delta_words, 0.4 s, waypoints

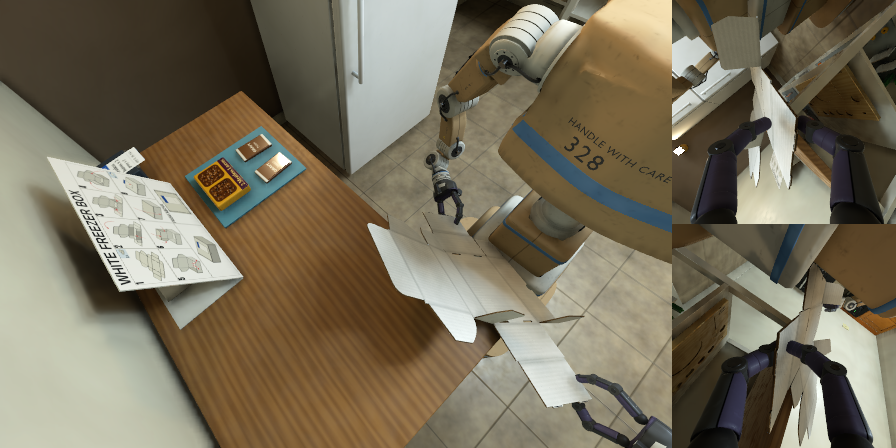R 311 905 454, 10 5 -99, 53 -85 1, 0, tips 0 -6 146, 0 9 146. L 439 744 -20, -50 47 72, -25 72 -65, 27, tips 0 21 146, 0 -22 146. Base. Camera 1574, -7 89 45, 100 8 0

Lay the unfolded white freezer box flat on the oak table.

R right 0t500510495i500485493 L right 0 tipaway 0 close 10t500496501i500505501
